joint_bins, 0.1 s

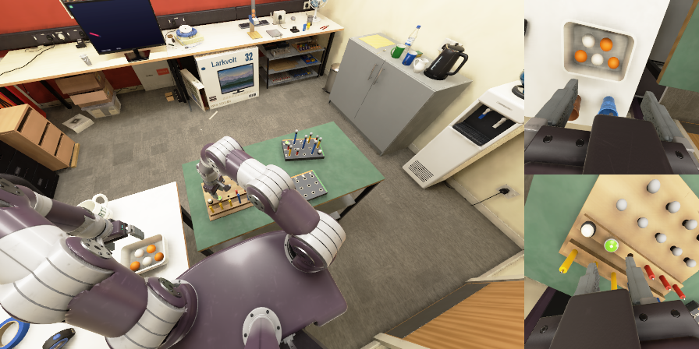R joints -25 68 13 67 -1 32 -19, 496 17 875, -1 -1 -100, 71 -70 0, 40. L joints 33 38 11 114 0 18 -33, 361 384 990, 0 0 -100, 0 -100 0, 94. Torso joints 836. Base. Camera 9 -25 1699, 51 -21 -83, -38 -92 0

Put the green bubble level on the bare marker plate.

127 134 127 123 127 127 127 110 128 128 128 128 128 128 128 255 128 128 128 128
